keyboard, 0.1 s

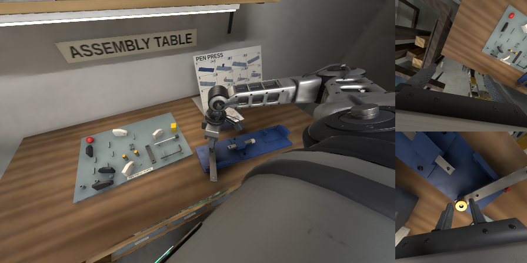R 61 436 338, 0 100 0, -28 0 -96, 36. L -530 93 10, 0 100 0, 79 0 62, 110. Base. Head -38 48. Camera 1343, 0 74 67, 100 0 0

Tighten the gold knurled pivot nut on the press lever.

-
